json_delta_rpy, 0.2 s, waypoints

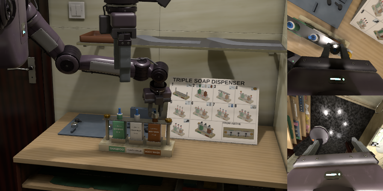R 390 -470 537, 0 0 -100, 0 -100 0, 110. L 610 306 171, -2 33 -94, 100 7 0, 32. Base. Camera 304 -1304 721, 15 95 -28, 99 -16 1

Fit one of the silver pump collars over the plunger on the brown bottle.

{"right": {"position": {"x": -0.3, "y": -0.1, "z": 0.0}}, "left": {"position": {"x": -0.3, "y": -0.2, "z": -0.7}, "rotation": {"roll": 0.0, "pitch": 0.1, "yaw": 0.0}, "grip": 0.38}, "base": {"forward": 0.1, "left": 0.0, "turn_left": 0.0}}
